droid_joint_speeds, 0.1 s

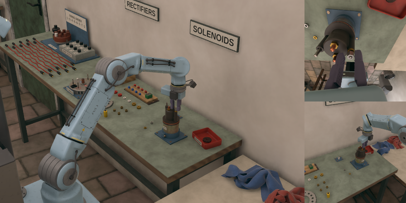R joints -15 40 -19 71 -12 85 135, 660 48 166, -1 0 -100, 29 -96 0, 21. Torso joints 488. Camera -399 -1164 1080, 53 70 -48, 79 -61 -1

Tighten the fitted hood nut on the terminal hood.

[0.17, 0.00, 0.30, -0.07, -0.21, 0.00, -1.13, 0.69, 0.000]
